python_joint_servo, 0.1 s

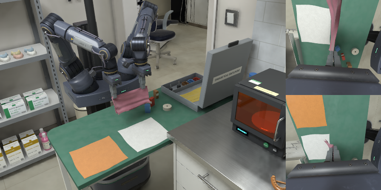R joints -5 28 16 91 -28 71 -58, 474 -136 192, 0 0 -100, -100 0 0, 2. L joints -19 38 14 83 -27 73 -47, 479 26 193, 0 0 -100, -100 0 0, 2. Torso joints 533. Base. Camera 1518 -590 804, -75 45 -48, 54 84 -6
right.servo_j([-0.095, 0.491, 0.274, 1.596, -0.488, 1.231, -1.020])
right.gripper.move(0.002)
left.servo_j([-0.338, 0.662, 0.251, 1.449, -0.477, 1.274, -0.825])
left.gripper.move(0.002)
torso.move(0.533)
base.move(0.000, 0.000, 0.000)

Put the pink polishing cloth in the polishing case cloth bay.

right.servo_j([-0.095, 0.491, 0.274, 1.596, -0.489, 1.232, -1.020])
right.gripper.move(0.000)
left.gripper.move(0.000)
base.move(0.008, 0.057, -0.001)
